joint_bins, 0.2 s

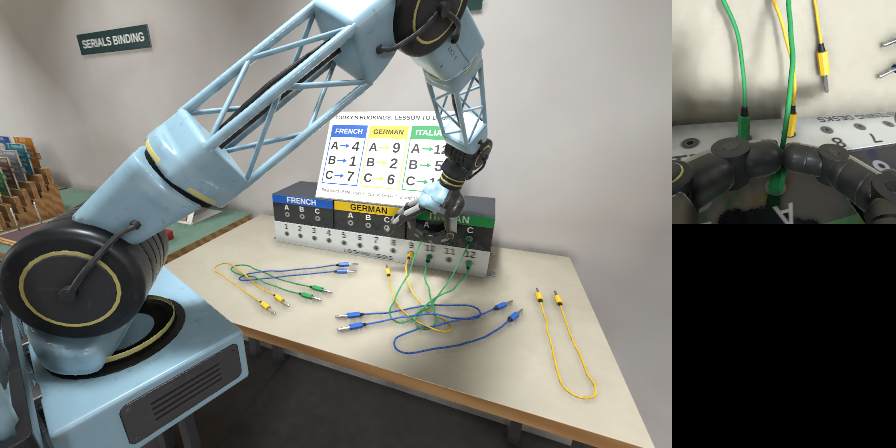R joints 33 49 36 87 -7 53 -115, 800 -29 117, -1 36 -93, -39 86 33, 0, tips 0 -13 159, 30 94 176, 0 8 161, -30 95 176. Torso joints 478. Base. Camera 5 -466 501, 66 66 -36, 70 -72 -2

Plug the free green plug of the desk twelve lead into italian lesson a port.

128 128 128 128 128 128 128 0 128 114 135 128 143 120 128 150 138 128 145 117 128 128 128 128
